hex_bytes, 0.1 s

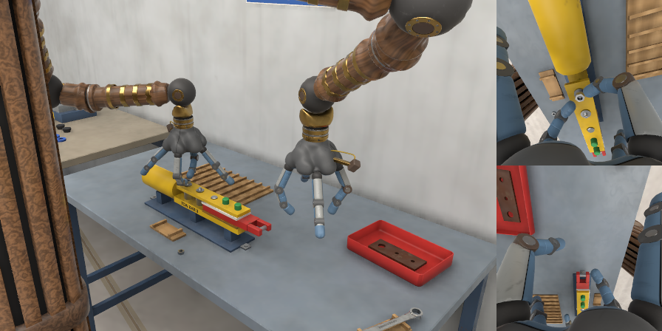R 152 534 1017, 0 100 1, -100 0 0, 79, tips 0 -50 179, 144 0 160, 0 49 179, -144 0 160. L -194 606 1337, 0 100 0, 24 0 97, 28, tips 0 24 163, 145 0 158, 0 -24 163, -142 0 161. Base. Camera 735, 0 38 92, 100 0 0

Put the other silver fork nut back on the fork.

8008008008008008009798008008008008008008008008008008008007F97FB7B4800800800DAE8008008008038007F1800800800800800800800800800
